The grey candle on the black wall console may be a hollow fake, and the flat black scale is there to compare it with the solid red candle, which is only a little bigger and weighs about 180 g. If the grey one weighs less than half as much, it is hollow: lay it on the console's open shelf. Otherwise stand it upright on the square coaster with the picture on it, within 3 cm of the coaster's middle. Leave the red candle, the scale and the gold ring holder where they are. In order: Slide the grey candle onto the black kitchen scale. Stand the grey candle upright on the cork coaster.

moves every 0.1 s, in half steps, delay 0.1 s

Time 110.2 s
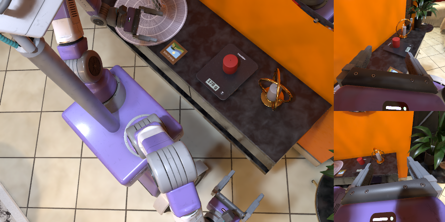C570 R519771283565527571574500433094e471695285 L450796438595523480474529408094e378709445

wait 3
Re491498496
hold
hold
R504506507498498504464
R507512512494496510500
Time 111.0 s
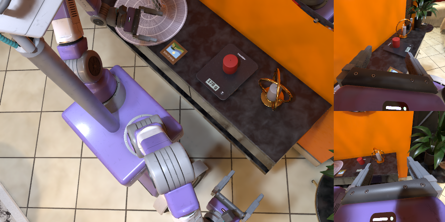C570 R519771283565527571574500433094e470695284 L450796438595522480474529408094e378709445

R510522522492492518500
R514530529489490525500
R517536534486488529500
R518536536486488531500
R518536536486488531500
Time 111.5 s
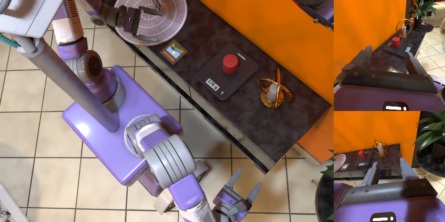C570 R521776288555541572577507437058e471693288 L450796438595523480474529408094e378709445

R515536535486488531500
R515536535486488531500
R517536534486486531500
R516536532486486531500
R516534532486488531500
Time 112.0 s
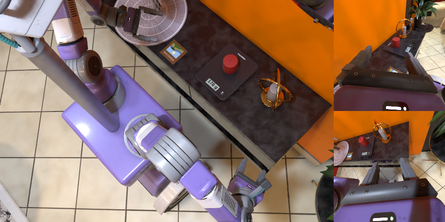C570 R526787299528565570580524446058e473693291 L450796438595523480474529408094e378709445

R514534533485488530500e522514490
R515534535485488530500e526520485
R517534534483488531500
R519536542485490530500
R521542560489496520500
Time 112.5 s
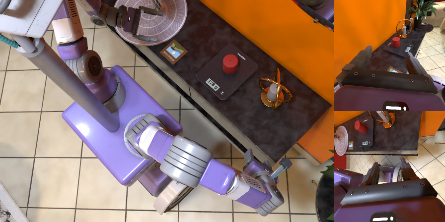C570 R531797308500579562578539450058e481697288 L450796438595523480474529408094e378709445

R521548576492504507500
R518542580497512490500
R516532576502518476500
R514526568505522469500
R511522559505522469500
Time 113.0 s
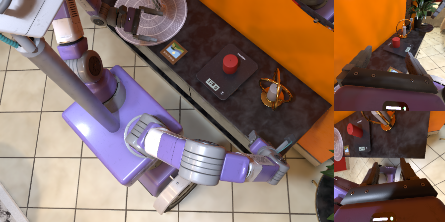C570 R536808327502581558574538445058e488702288 L450796438595523480474529408094e378709445

R509518548504518475500
R508516537504514479500e498526457
R507516535505514481500
R494522534502510487500e492590387
R497514527502508487500e483622371
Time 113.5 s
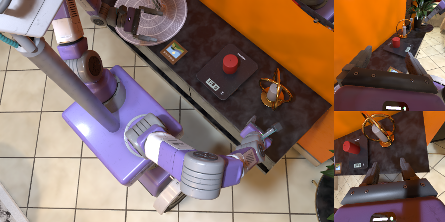C570 R538813340527576559572525435058e488708279 L450796438595523480474529408094e378709445

R511502524503510482500e483632390
R516500523503512482500e493620428
R510508533503512482500e507626452
R508516546505516476500e518656464
R511520556506520471500
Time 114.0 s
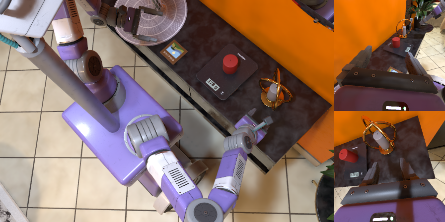C570 R539815347543570558569517429058e486740254 L450796438595523480473529408094e378709445

R511520559505520469500
R508518558505520469500
R507516556506520471500
R506516547505516476500
R505512532503512485500
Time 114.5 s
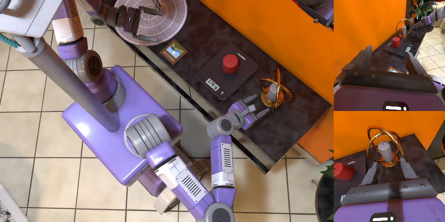C570 R542821364571550550556503417058e494785260 L450796438595523480474529408094e378709445

R501506518501508490500
R499502510
hold
hold
hold
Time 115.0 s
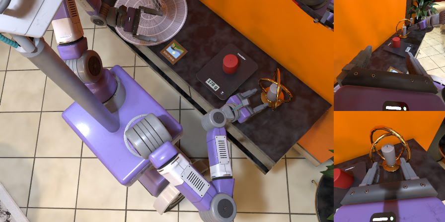C570 R542822369578543546551500414058e496796266 L450796438595523480474529408094e378709445

R511508507
R522514515500502500500
R532520523
R541524527500502500500
R541524527
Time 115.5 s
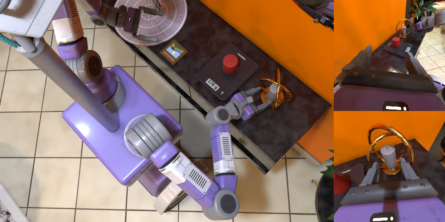C570 R548826372578543546550500414058e498797270 L450796438595523480474529408094e378709445

R539520524
R535518521
R533520518
R528518516
R524512514
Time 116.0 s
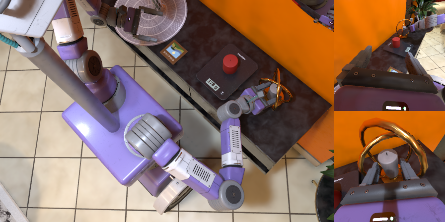C570 R558831378578543545550500413058e503800277 L450796438595523480474529408094e378709445

R514506508
hold
hold
R500500500500500500478
hold
hold
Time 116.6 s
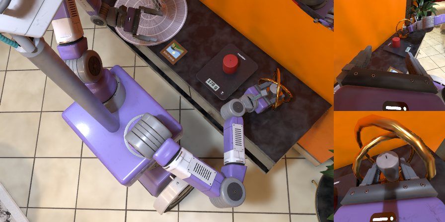C570 R560832380578543545550500413058e504800279 L450796438595523480474529408094e378709445

hold
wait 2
R500494500
R500488500
R500482500
R497484499
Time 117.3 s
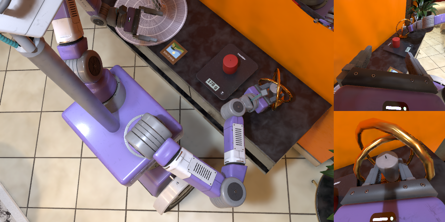C570 R561831380578543545550500413047e504799279 L450796438595523480474529408094e378709445

R484490493
R469496483
R448498470
R431498464
R419500480502496499500
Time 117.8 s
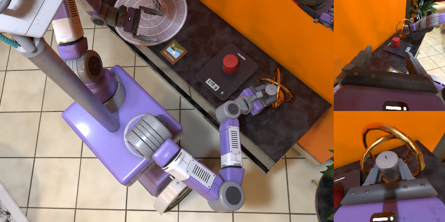C570 R554829376578543545550500413047e502799275 L450796438595523480474529408094e378709445

R414500503502488499500
R415502540500480500500
R419504567500476500500
R422504577500474500500
R428504571500474500500
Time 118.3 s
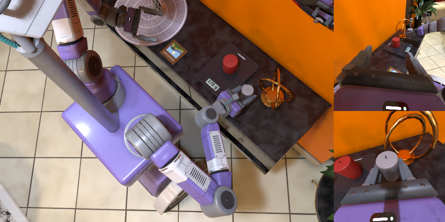C570 R532829381572542555561500421047e497804274 L450796438595523480474529408094e378709445

R446502554500480500500
R465502536500488500500
R480502518500494500500
R492500507
R498498501500498500500
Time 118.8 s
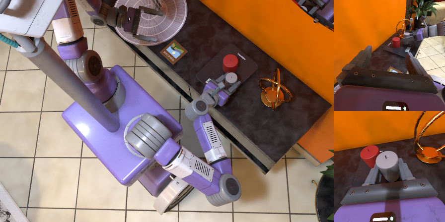C570 R519830393563542565572500430047e501807283 L450796438595523480474529408094e378709445

hold
hold
R500500500
hold
R500506500
R500510500
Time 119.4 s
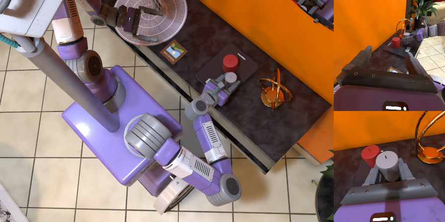C570 R518830394562542566573500431047e501807283 L450796438595523480474529408094e378709445

R500510500
R500510500500500500513
hold
hold
hold
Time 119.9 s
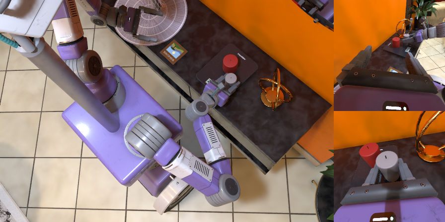C570 R519833394562542566573500431047e500808283 L450796438595523480474529408094e378709445

hold
hold
hold
R500500500496500505500
R500500500491500508500
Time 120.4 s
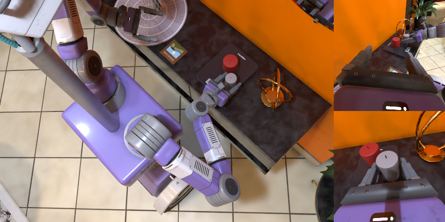C570 R518833394562542566573500431060e500808283 L450796438595523480474529408094e378709445

R501500502486500512500
R501500502482500517500e531480526
R500500500478500522500
R500500500476500523500
R500500500476500523500
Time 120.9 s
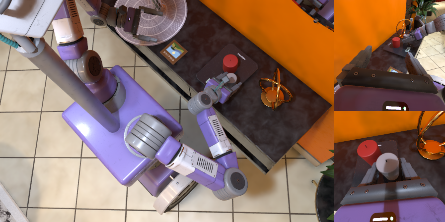C570 R519833394555559559573500431060e508803288 L450796438595523480474529408094e378710445

R500500500479500519500
R500500500483500514500
R500500500490500510500
R500500500494500506500
hold
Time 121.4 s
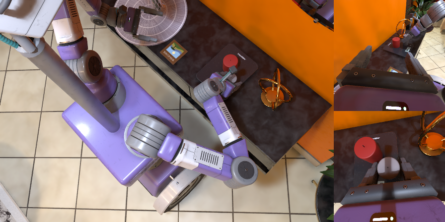C570 R518833394545576547573500431060e515795295 L450796438595523480474529408094e378709445

hold
R500500500500500500476
hold
hold
hold
hold
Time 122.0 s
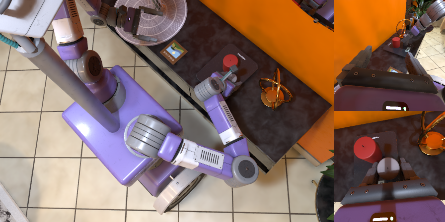C570 R519833394544577546573500431051e515795296 L450796438595523480474529408094e378709445

hold
hold
hold
R496484500 L488496503
R486470504500496500500 L471490505
